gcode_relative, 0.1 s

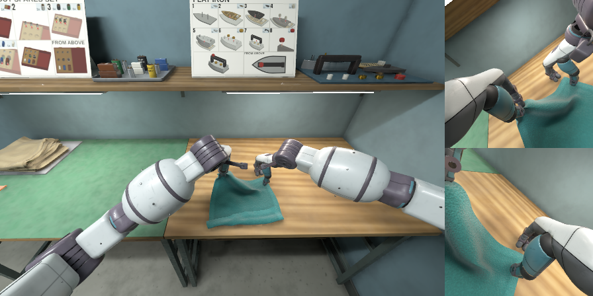R 784 -191 802, -3 -1 -100, 96 26 -3, 45, tips 21 25 154, 29 90 155, 5 91 154. L 722 -5 908, 14 -2 -99, -98 14 -14, 0, tips 22 -47 154, 31 -64 155, 6 -63 155. Base. Head 0 37. Camera 224 0 1403, 80 0 -60, 0 -100 0

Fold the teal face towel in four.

G4 P0
